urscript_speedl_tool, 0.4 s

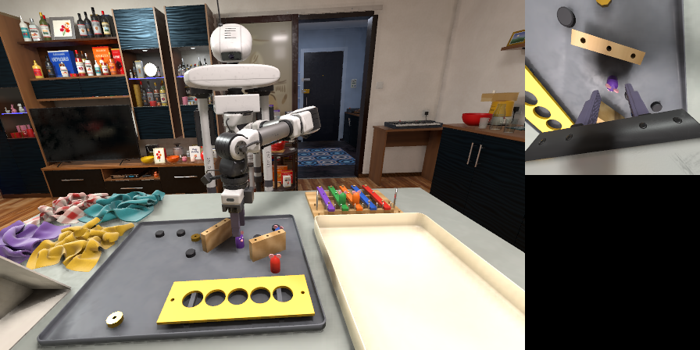R -79 343 569, 0 100 0, 13 0 99, 44. Base. Camera 411, -1 33 95, 100 4 0

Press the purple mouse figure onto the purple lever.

speedl(in_tool([0.003, 0.002, 0.065, 0.00, 0.00, 0.00]), a=5)
rq_move(152)
set_base([0.000, 0.000, 0.000])
